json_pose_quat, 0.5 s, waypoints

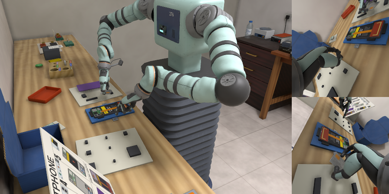R 345 -130 44, -1 -1 -100, 56 83 -2, 21, tips 14 15 91, 14 62 92, 6 37 55. L 339 160 74, 0 0 -100, -88 48 0, 0, tips 27 -66 80, 24 -93 102, 5 -34 54. Base. Camera 625 878 585, -39 -78 -49, -89 45 -1
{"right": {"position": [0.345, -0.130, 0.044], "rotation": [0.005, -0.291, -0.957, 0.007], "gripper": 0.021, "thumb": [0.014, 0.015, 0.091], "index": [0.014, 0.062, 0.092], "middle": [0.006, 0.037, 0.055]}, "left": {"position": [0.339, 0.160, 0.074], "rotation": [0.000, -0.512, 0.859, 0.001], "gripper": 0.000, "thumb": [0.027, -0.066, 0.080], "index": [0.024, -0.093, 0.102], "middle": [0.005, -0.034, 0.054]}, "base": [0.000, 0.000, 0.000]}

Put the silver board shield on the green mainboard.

{"right": {"position": [0.396, -0.065, 0.045], "rotation": [-0.001, -0.579, -0.815, 0.003], "gripper": 0.007, "thumb": [0.013, 0.018, 0.090], "index": [0.015, 0.057, 0.091], "middle": [0.006, 0.037, 0.056]}, "left": {"middle": [0.005, -0.034, 0.053]}}
